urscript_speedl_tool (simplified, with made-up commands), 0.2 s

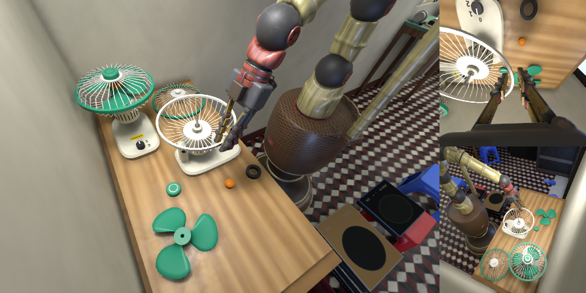R 32 403 350, -31 92 -24, 63 1 -77, 24. Camera 614, 4 78 63, 100 -5 0

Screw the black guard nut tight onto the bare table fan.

speedl(in_tool([-0.029, -0.001, -0.060, -0.01, 0.01, -0.04]), a=5)
rq_move(209)
